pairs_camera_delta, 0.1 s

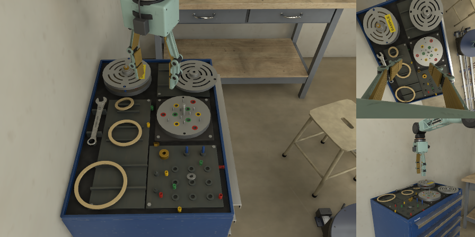R -65 -127 876, 1 67 74, 91 30 -28, 98. Camera 763, 0 -67 -74

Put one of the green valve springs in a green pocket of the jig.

position x=-23 y=-12 z=+36 rotation rx=+0.5 ry=+4.8 rz=+6.2 grip=-33
